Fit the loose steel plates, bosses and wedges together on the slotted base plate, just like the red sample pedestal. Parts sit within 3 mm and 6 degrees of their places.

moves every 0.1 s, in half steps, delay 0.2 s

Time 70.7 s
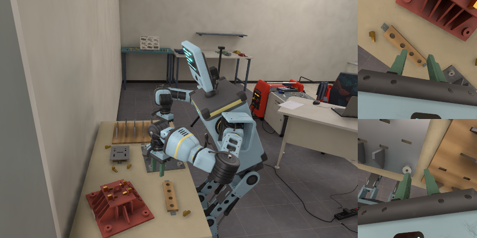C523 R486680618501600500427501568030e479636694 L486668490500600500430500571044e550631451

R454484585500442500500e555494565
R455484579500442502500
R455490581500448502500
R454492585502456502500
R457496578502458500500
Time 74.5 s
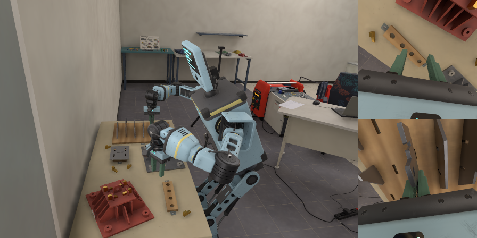C523 R462688661500600501401501484006e505639724 L485668491500600500430500571044e550631451

R535480407500498500500e439498446
R538480403500496500500e436494440
R538480401500496500500e434496427
R536478401498496500500e437496421
R536480401e440492414
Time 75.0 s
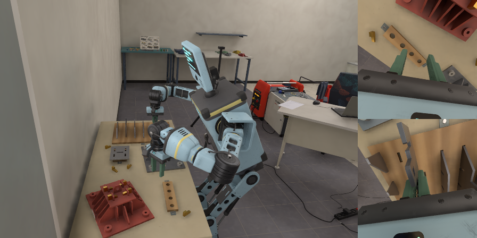C523 R471682637500600502402500481006e488638707 L485669490500600500430500571044e550631451

R538480401500496500500e444490406
R538480401e450474404
R536482401500496500500e459460401
R536484401e466468396
R536486401498496500500e474482396
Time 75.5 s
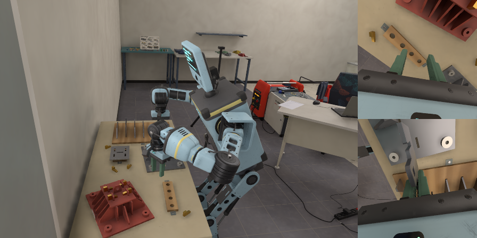C523 R481677612500600501402500478006e475635687 L485668490500600500430500571044e550631451

R536496405e482494399
R532508414498496500500e490500409
R523538441e497518438
R512564468e499534469
R502570488e500540490
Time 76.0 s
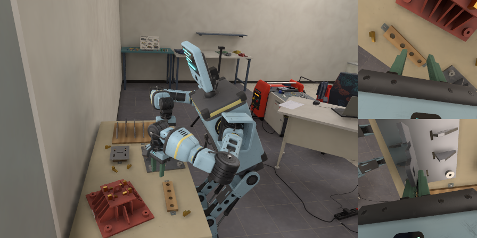C523 R491677586500600501403501475006e469631659 L486669490500600500430500571044e550631451

R498558500500500500500e502534502
R500530502e501518504
R502508502e500504502
hold
hold
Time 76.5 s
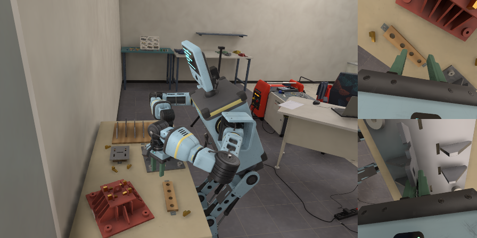C523 R492692581500600501403501474006e469640655 L485668490500600500430500571044e550631451

hold
hold
R504502503
R508506503
R506508503
R502508502
